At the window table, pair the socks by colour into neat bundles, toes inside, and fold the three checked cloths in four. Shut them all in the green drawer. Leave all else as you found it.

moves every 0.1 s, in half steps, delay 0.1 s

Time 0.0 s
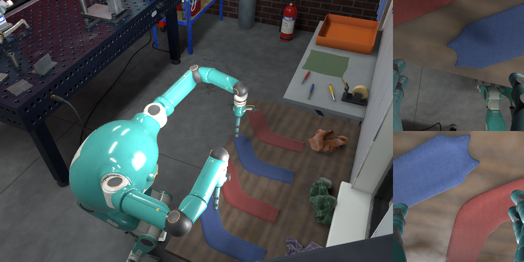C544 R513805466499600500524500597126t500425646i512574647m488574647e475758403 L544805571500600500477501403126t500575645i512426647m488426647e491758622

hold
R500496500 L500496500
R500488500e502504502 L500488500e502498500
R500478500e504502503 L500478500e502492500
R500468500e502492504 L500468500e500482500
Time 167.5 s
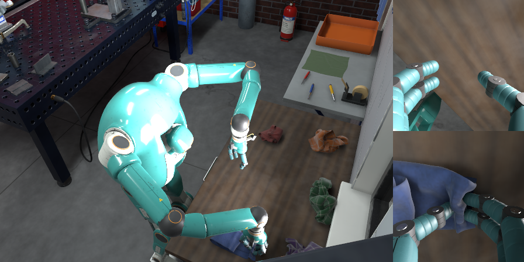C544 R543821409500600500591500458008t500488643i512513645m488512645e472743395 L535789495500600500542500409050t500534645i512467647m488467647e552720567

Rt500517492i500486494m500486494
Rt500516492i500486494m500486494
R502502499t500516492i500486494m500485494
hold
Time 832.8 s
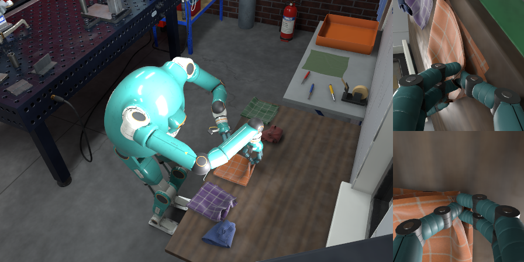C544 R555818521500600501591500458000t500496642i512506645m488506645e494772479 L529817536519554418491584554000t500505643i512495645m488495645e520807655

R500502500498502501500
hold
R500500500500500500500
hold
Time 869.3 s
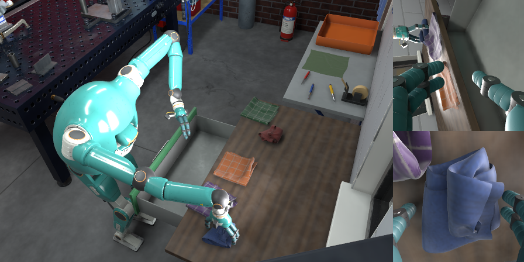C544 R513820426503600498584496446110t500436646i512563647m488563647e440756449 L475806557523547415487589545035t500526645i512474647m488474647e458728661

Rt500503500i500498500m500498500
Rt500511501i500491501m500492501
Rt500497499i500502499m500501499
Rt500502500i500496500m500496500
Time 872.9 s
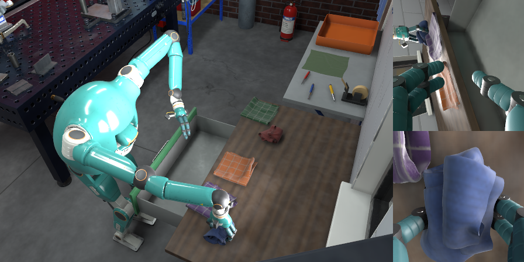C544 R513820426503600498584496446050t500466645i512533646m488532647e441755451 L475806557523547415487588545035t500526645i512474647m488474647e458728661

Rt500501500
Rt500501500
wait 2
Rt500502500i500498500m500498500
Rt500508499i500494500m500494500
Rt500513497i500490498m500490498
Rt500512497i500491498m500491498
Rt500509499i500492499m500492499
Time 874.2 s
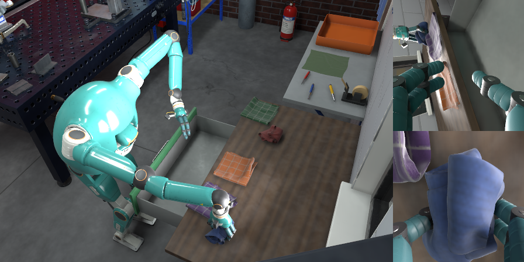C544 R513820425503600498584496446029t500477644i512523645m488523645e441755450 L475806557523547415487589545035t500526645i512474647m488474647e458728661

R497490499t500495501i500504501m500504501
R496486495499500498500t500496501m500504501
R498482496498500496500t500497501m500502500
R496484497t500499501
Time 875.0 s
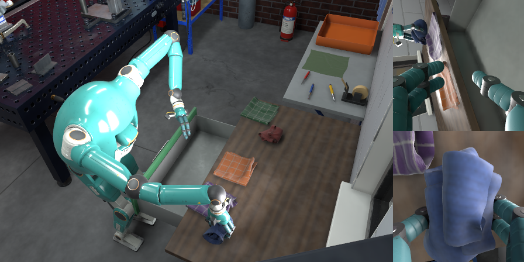C544 R512813425507600495584492446040t500471646i512527646m488528646e435757441 L475806557523547415487589545035t500526645i512474647m488474647e458728661

R493472503
R493472503499498498500
R494472505498500496500
R493476503496500497500
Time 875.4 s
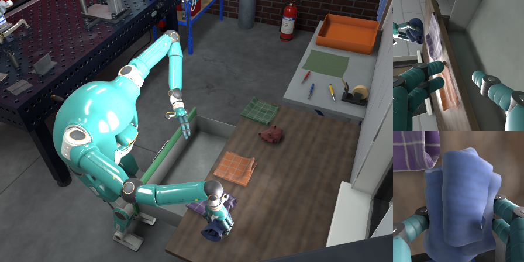C544 R510807425509599495584489448039t500471646i512527646m488527646e432756437 L475806557523547415487589545035t500526645i512474647m488474647e458728661

R495482503e492488488
R496488502
hold
hold
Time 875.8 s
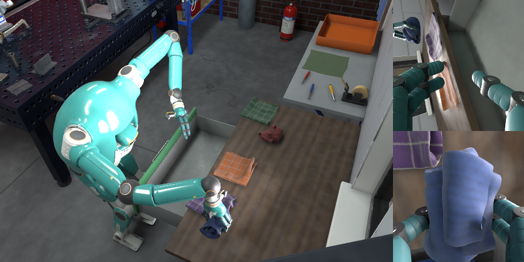C544 R509803426510599493584488448039t500471646i512527646m488527646e430755434 L475806557523547415487588545035t500526645i512474647m488474647e458728661

hold
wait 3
R494498507499498498500
R486498518
R476498529498498496500
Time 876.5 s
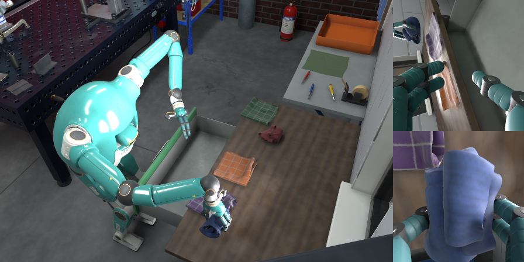C544 R509803427511599493585487448039t500471646i512527646m488527646e429755433 L475806557523547415487589545035t500526645i512474647m488474647e458728662

R469498537498498496500
R466496540498498496500
R464496541498496496500
R464498541498496496500
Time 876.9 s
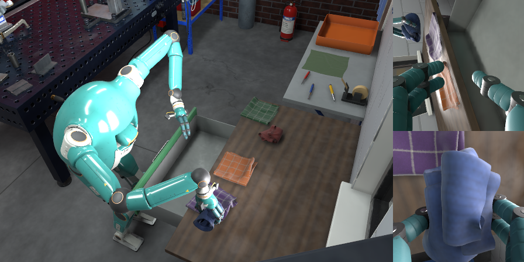C544 R502802435514599491585483450039t500471646i512527646m488527646e423759427 L475806557523547415488589545035t500526645i512474647m488474647e458728662

R466496540498498496500
R469496541498498496500
R466498540498496496500
R465500543498496496500
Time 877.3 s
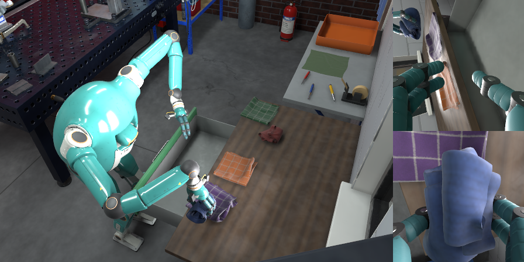C544 R494802444518598490586480452039t500471646i512527646m488527646e417762424 L475806557523547415487589545035t500526645i512474647m488474647e458728662

R465502543498498496500
R468502544498498496500
R466504545499496498500
R464504546499496498500e491504495
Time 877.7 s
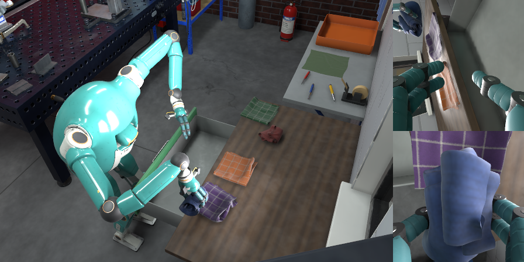C544 R487802454521597489586476455039t500471646i512527646m488527646e414764422 L475806557523547415487589545035t500526645i512474647m488474647e458728662

R463502544498496496500e493500494
R464502546498496496500e494488492
R464506546498498496500e497486495
R466502545498498496500
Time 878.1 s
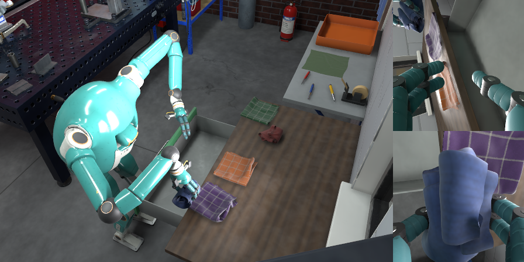C544 R479802463524596488586473458039t500471646i512527646m488527646e412764421 L475806557523547415487588545035t500526645i512474647m488474647e458728662

R466504545498496496500
R464504546498496496500e504490500
R465508543498498496500e507484501
R474520534497498495500e504502505
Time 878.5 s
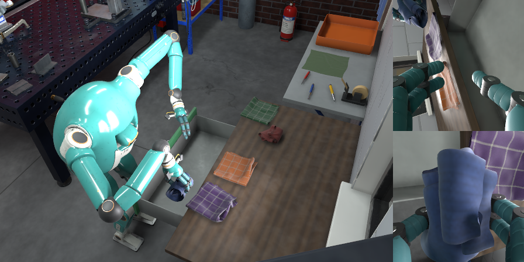C544 R471803473528595487586469460039t500471646i512527646m488527646e413763421 L475806557523547415488589545035t500526645i512474647m488474647e458728662

R482538526497498495500e501524506
R486546522497500493500e499530507
R488548521497500493500
R488546521498500490500
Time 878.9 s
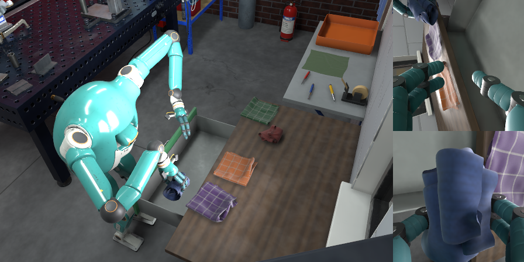C544 R467811479533593485585464461039t500471646i512527646m488527646e413766422 L475806557523547415487588545035t500526645i512474647m488474647e458728661

R485548520498500490500
R487546519496500491500
R490548520497500493500
R496548511497500495500
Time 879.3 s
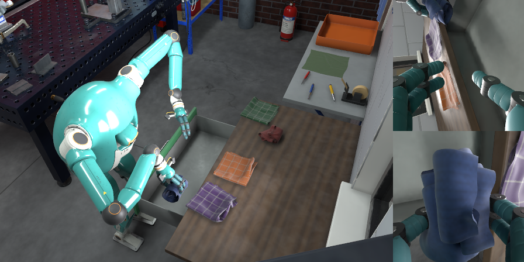C544 R464822483539590482582457462039t500471646i512527646m488527646e413774425 L475806557523547415487588545035t500526645i512474647m488474647e458728661

R505546502497500495500
R508546498497500495500
R510546498498500496500e493518503
R510548498498500496500e494516505
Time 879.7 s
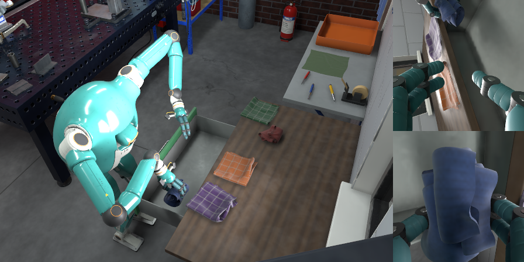C544 R465832484542588480580453463039t500471646i512527646m488527646e411780427 L475806557523547415487588545035t500526645i512474647m488474647e458728661

R510546498497500495500e492522506
R508548498e485532510
R507548497498500496500e483532510
R512544497497500495500
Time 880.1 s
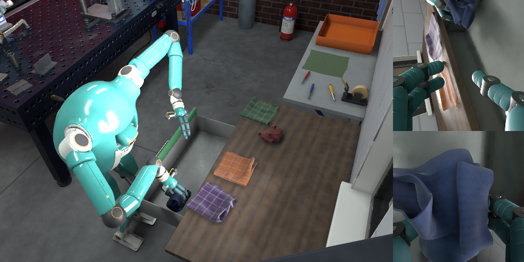C544 R467842483545587479579451464039t500471646i512527646m488527646e409786428 L475806557523547415488589545035t500526645i512474647m488474647e458728662

R514542496
R516534492
R520526491
R520524491
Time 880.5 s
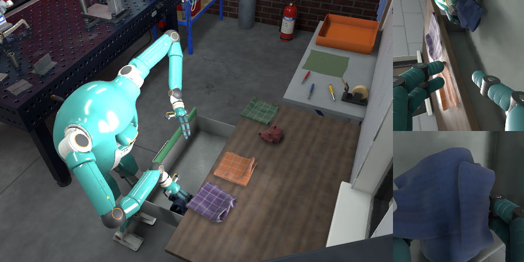C544 R471851482546586478578449464039t500471646i512527646m488527646e407790430 L475806557523547415487588545035t500526645i512474647m488474647e458728661

R520526491
R522526490
R522524490
R518518491
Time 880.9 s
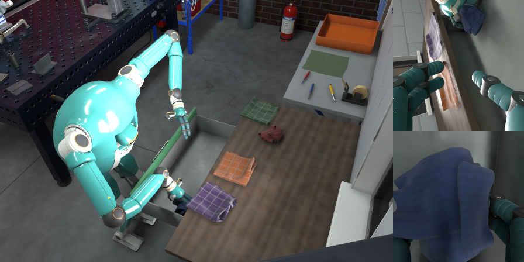C544 R475857480546586478578449464039t500471646i512527646m488527646e408791432 L475806557523547415487588545035t500526645i512474647m488474647e458728661

R513514494
hold
hold
hold
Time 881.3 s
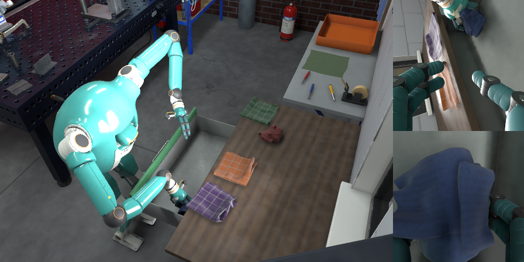C544 R477859479546586478578449464039t500471646i512527646m488527646e408792432 L475806557523547415487588545035t500526645i512474647m488474647e458728661

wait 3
R505502497499500498500
R513504494e506496499
R516508492499500498500e507496501
R522510490498500496500e505498502
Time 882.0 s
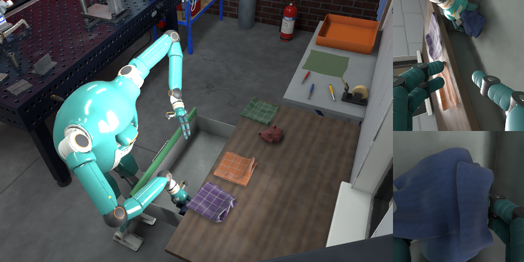C544 R479860478547585478578448464039t500471646i512527646m488527646e408792433 L475806557523547415487588545035t500526645i512474647m488474647e458728661

R523510492498500496500
R523510489498500496500
R523510489498500496500
R522510490498500496500
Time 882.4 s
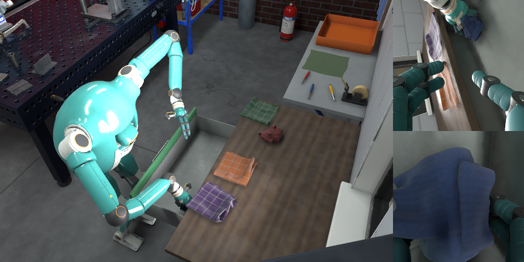C544 R484862476549584477576445465039t500471646i512527646m488527646e410792434 L475806557523547415487588545035t500526645i512474647m488474647e458728661

R520508491
R516506492
R513506494
R513506494
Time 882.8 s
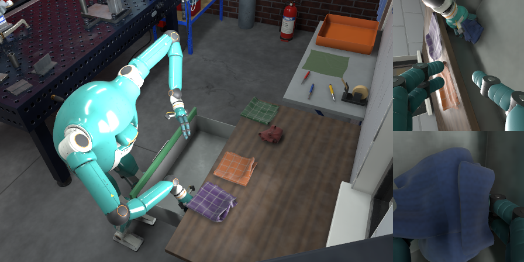C544 R488864474550583476575444465039t500471646i512527646m488527646e411793435 L475806557523547415487588545035t500526645i512474647m488474647e458728661

R513506494
R513506494
R511506495
R507504497
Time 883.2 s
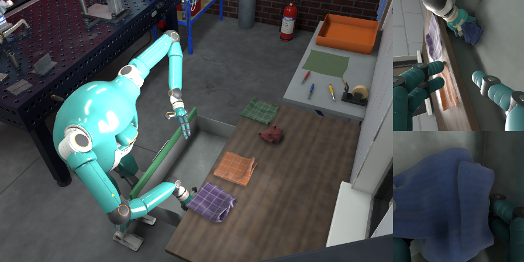C544 R491865473551583476575444465039t500471646i512527646m488527646e412793436 L475806557523547415487588545035t500526645i512474647m488474647e458728661

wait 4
Rt500498500i500503500m500503500
R500498500t500496500i500504500m500504500
R498496501t500495500i500505500m500505500
R498496501t500497500
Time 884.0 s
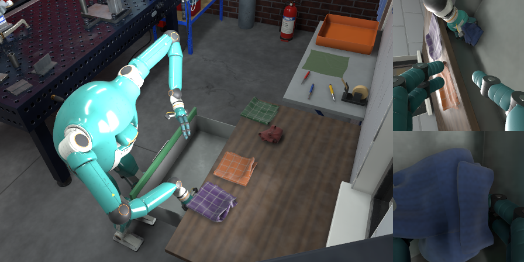C544 R491866473551583476575444465043t500469646i512529647m488529646e412793436 L475806557523547415487589545035t500526645i512474647m488474647e458728661

R498496501t500496500i500505500m500505500
hold
R500496500t500494500i500506500m500506500
R498496501t500497500i500503500m500504500
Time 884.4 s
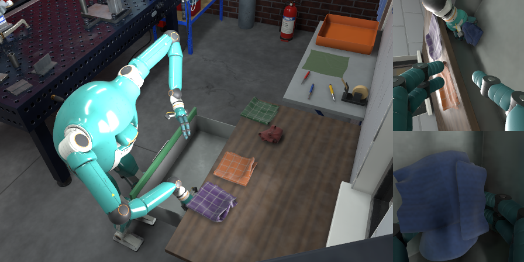C544 R491865473551583476575444465052t500465646i512534646m488534646e412793436 L475806557523547415487589545035t500526645i512474647m488474647e458728661

R498496501t500494500i500506500m500506500
Rt500497500i500504500m500504500
R500498500t500494500i500507500m500506500
R498496501t500496500i500504500m500504500
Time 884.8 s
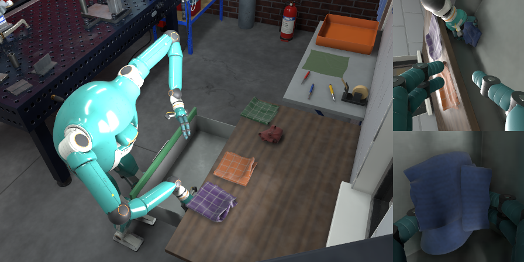C544 R491864473551583476575444465063t500459646i512539647m488540646e412792436 L475806557523547415487589545035t500526645i512474647m488474647e458728661

R498496501t500493500i500506500m500507500
R498496501t500496499m500504500
Rt500494499i500506500m500506500
R500496500t500496500i500505500
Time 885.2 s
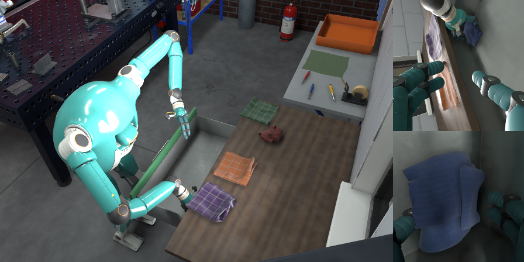C544 R491863473551583476575444465075t500453646i512545647m488546646e412792435 L475806557523547415487589545035t500526645i512474647m488474647e458728661

hold
Rm500502500
hold
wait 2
R495498503498500496500t500498500i500502500m500502500e498496496
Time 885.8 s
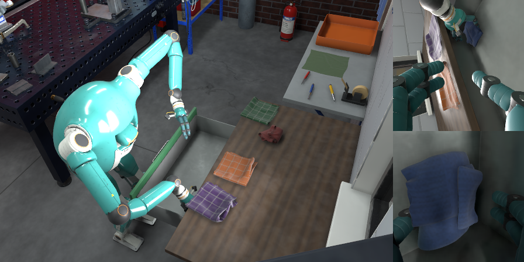C544 R491863473551583476575444465084t500449646i512550647m488550647e412792435 L475806557523547415487589545035t500526645i512474647m488474647e458728661

R491496504497500493500t500496500i500504500m500504500
R488494503495500489500
R485494505494500487500
R484490508493500486500
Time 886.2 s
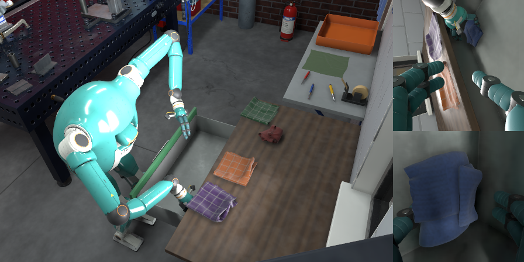C544 R489862474554580475573440467090t500446646i512553647m488553647e410792435 L475806557523547415487589545035t500526645i512474647m488474647e458728661

R483490510493500486500
R482490509494500487500
R482492509496500491500
R478494510
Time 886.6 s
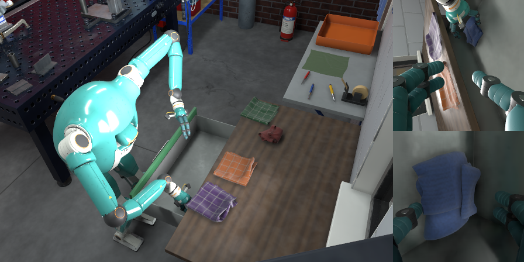C544 R485859475562573471566431470091t500445646i512554647m488553647e407795434 L475806557523547415487589545035t500526645i512474647m488474647e458728661

R476494509
R476496509
R476496509t500502500i500498500m500499500e496500495
R476496509501500502500
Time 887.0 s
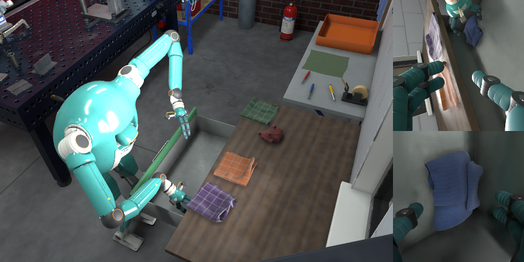C544 R480858477564571471565430470091t500445646i512554647m488553647e404796434 L475806557523547415487589545035t500526645i512474647m488474647e458728661

R477492508
R476482509501500502500m500499500
R474472510501500502500
R474466510501500502500
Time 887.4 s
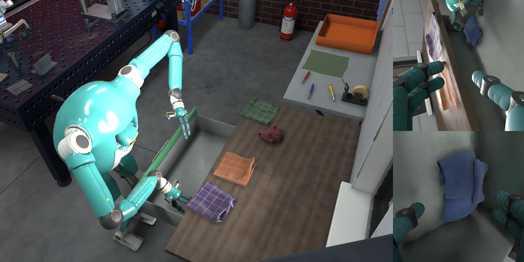C544 R475856479563572471565431470088t500447646i512552647m488553647e403796432 L475806557523547415487588545035t500526645i512474647m488474647e458728661

R474466510502500504500e500488491
R476466509e503488492
R476466509e502492495
R479474508501500502500
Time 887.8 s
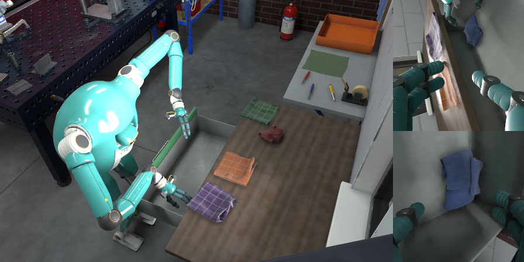C544 R469848481562573472567432469088t500447646i512552647m488552647e403794430 L475806557523546415488589545035t500526645i512474647m488474647e458728661

R486482504
R493490503
hold
R500500500
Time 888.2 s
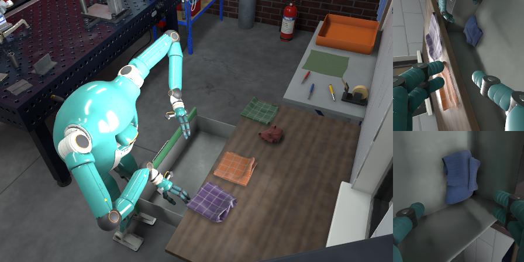C544 R466844482561574472567433469088t500447646i512552647m488552647e402793430 L475806557523547415487589545035t500526645i512474647m488474647e458728661

hold
Rt500503500i500496500m500496500
R497492499499498498500t500504500i500495500m500495500
R494482496497498495500t500504500i500495500m500495500
R490472494495496489500t500503500m500496500
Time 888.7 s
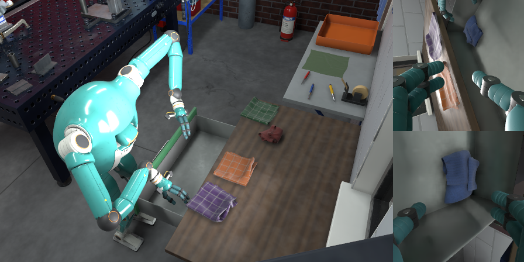C544 R466843482562573472567432470082t500450646i512548647m488549646e402793429 L475806557523547415487589545035t500526645i512474647m488474647e458728661

R488466493494494487500
R489462490493494486500t500498500m500499500
R490460489493494486500t500503500i500495500m500495500e491482482
R494462487493494486500t500501500i500497500m500496500e491478480
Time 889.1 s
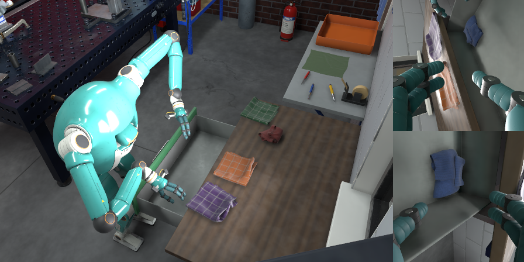C544 R463835480570566472561424476079t500451646i512547647m488546646e399791426 L475806557523547415487589545035t500526645i512474647m488474647e458728661

R499464483494492483500t500505500i500495500m500495500e485478478
R505468478494492483500t500504500i500496500m500496500e479476475
R509468476494492483500e477472475
R510468475494492483500t500504500e475470474
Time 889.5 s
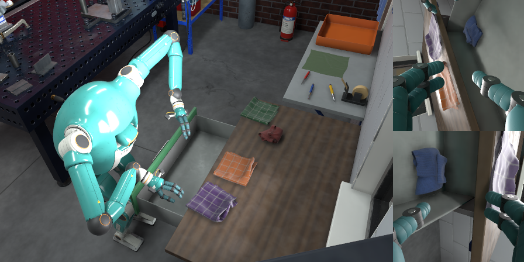C544 R464827476579555474552417482069t500455646i512541647m488541646e396786421 L475806557523547415488589545035t500526645i512474647m488474647e458728662

R509470476495490485500t500507500i500494500m500494500e475472474
R506476480496492486500t500515498i500488499m500488499e477478480
R507482486497494488500t500501500i500501500m500501500
R504490494i500504500
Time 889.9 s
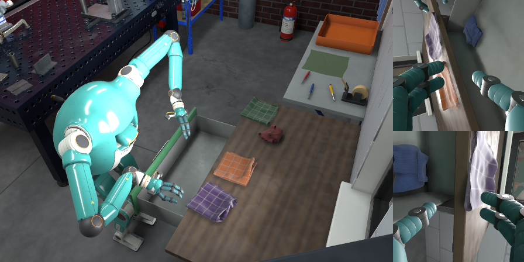C544 R466821472586545477543411488051t500465645i512534646m488533646e391780416 L475806557523547415487589545035t500526645i512474647m488474647e458728662

hold
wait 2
Rt500499500
hold
L501500502
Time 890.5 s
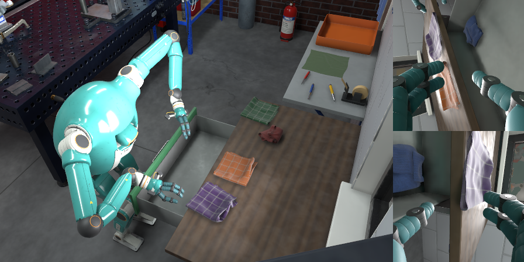C544 R466820471587544478542410489063t500459646i512540646m488540646e390779415 L475806557523547415487588545035t500526645i512474647m488474647e458728662

L500498504500502500500
L499498507
L499498507500502500500
L500498509501504502500e479508517
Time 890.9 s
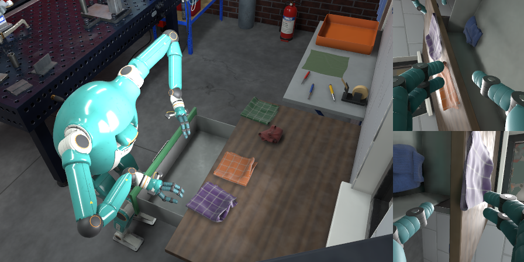C544 R466820471587544478542410489064t500459646i512540646m488540646e390779415 L474806558523547414488588545035t500526645i512474647m488474647e456728663

L499500512e475514521
L497502512501502502500e472520524
L496504511502504504500e472524524
L498508510e474530524
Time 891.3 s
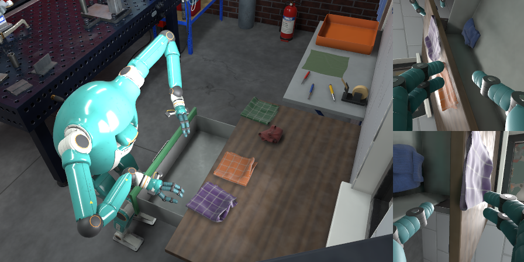C544 R466820471587544478542410489064t500459646i512540646m488540646e390779415 L474806561520548414488588546035t500526645i512474647m488474647e451731667

L498514510504502505500e472538524
L497516508504502505500e469546524
Re500504500 L498520505504500505500e470556521
Re498502501 L500524500504500505500e476564516
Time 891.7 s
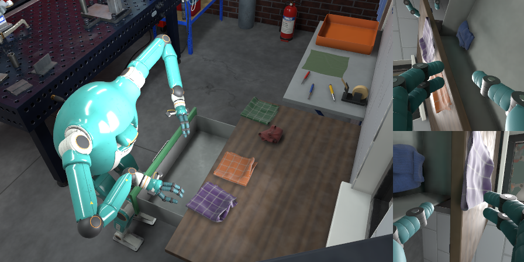C544 R466820471587544478542410489064t500459646i512540646m488540646e390780415 L473810563517551416486586549035t500526645i512474647m488474647e445739672

Re499492503 L501526493505498506500e483572510
L502530486507498506500e489578501
L503532479506498504500e495582494
L506534471506496504500e502588486
